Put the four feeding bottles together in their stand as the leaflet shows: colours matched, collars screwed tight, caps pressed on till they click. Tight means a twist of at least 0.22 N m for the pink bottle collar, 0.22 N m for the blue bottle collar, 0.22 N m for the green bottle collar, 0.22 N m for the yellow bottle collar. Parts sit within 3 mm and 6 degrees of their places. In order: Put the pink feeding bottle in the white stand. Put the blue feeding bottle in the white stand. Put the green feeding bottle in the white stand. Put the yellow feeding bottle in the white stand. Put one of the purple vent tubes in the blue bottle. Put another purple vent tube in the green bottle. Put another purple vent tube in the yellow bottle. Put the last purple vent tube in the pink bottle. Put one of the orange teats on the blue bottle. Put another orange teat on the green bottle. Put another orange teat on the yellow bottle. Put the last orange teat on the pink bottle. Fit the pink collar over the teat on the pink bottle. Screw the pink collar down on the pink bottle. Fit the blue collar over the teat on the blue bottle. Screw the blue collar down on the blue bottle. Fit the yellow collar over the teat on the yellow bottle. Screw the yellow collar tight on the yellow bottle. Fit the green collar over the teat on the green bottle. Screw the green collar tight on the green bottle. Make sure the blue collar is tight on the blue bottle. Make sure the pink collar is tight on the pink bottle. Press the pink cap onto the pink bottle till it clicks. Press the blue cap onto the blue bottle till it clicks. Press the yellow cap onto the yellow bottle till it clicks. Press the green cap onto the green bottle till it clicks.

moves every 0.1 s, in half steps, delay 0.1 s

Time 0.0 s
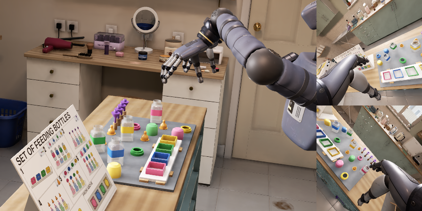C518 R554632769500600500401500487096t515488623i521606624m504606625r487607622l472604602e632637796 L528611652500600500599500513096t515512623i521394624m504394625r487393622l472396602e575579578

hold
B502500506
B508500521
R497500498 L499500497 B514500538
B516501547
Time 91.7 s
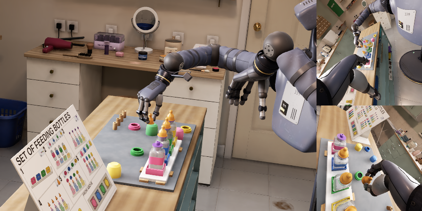C518 R506660691500600500422500437017t514531624i524563625m506563624r490541557l478541552e562619775 L572611589500600500536500407096t515512623i521394624m504394625r487393622l472396602e627607523

R514462402500498500500r499502499
R512462401500498500500
R512464401500498500500
R514464402499496502500
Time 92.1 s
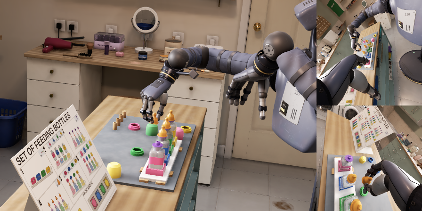C518 R509652669500600500423501436017t514530624i524563625m506562624r490543556l478542551e547618759 L572611589500600500536500407096t515512623i521394624m504394625r487393622l472396602e627607523

R514470406e451484418
R512496419e464490431
R510524437500498500500
R505542463
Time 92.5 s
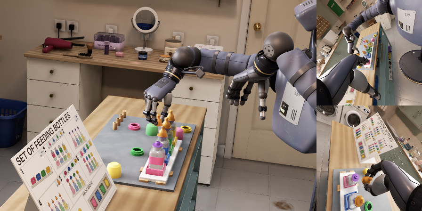C518 R512648649500600501424500435017t514531624i524562625m506562624r490543556l478542551e539616743 L572611589499600500536500407096t515512623i521394624m504394625r487393622l472396602e627606523

R502548487
R499528497
R500508500
hold
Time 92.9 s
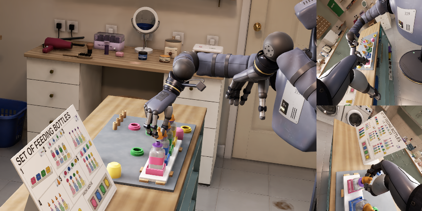C518 R512656646500600500425500434017t514531624i524562625m506562624r490543556l478542551e539620742 L572611589500600500536500407096t515512623i521394624m504394625r487393622l472396602e627607523

hold
R502514501
R502526501
R500528500
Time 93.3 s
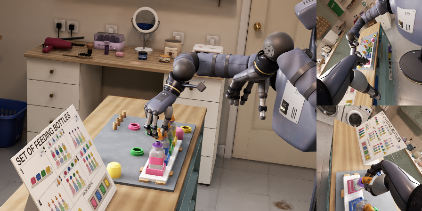C518 R513658646500600500425500434017t514531624i524562625m506562624r490543556l478542551e539621742 L572611589500600500536500407096t515512623i521394624m504394625r487393622l472396602e627607523

R500522500t502507499i499495499m500498500
Rt501502500i500499500m500499500
R500504500500498500500t500500499i500501500m500501500
Rt500499499i500502499m500502499
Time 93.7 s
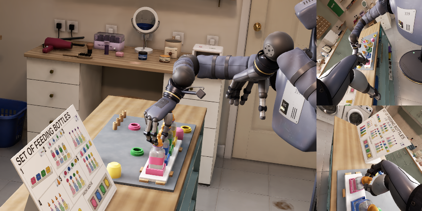C518 R513662646500600500425500434020t514529625i524564625m506563625r490543556l478542551e539623742 L572611589500600500536500407096t515512623i521394624m504394625r487393622l472396602e627607523

Rt500498500i500503500m500503500
Rt500497500i500504500m500504500
Rt500496500i500504500m500505500r500498504l500498504
Rt501497500i500503500m500504500r500499504l500499503
